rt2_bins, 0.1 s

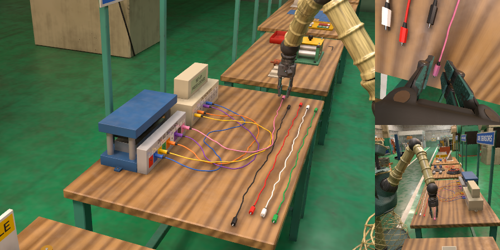R 183 -814 894, 1 0 -100, 77 -64 0, 28. Base. Camera 1402 1055 1715, -32 -85 -42, -94 34 2

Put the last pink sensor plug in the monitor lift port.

0 128 128 123 128 128 128 192 128 128 128
